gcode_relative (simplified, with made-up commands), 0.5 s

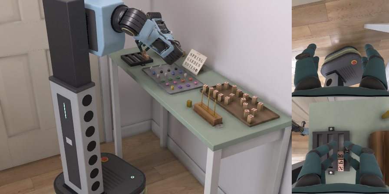R 449 81 892, 11 48 -87, 94 -34 -7, 14, tips 19 -15 131, 19 15 131, -19 15 132, -19 -15 132. L 145 378 464, 0 0 -100, 87 -49 0, 112, tips 19 66 131, 19 -66 131, -19 -66 131, -19 66 131. Base. Camera -977 -1303 1626, 64 61 -47, 69 -73 -1

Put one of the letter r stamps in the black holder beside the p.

T1 G91 G1 X-1.2 Y-1.2 Z-1.4 A-0.7 B-2.9 C-0.1 S14.1
T1 M100 (middle) 0.0 -0.5 -1.1
T1 M100 (ring) 0.0 -0.5 -1.0
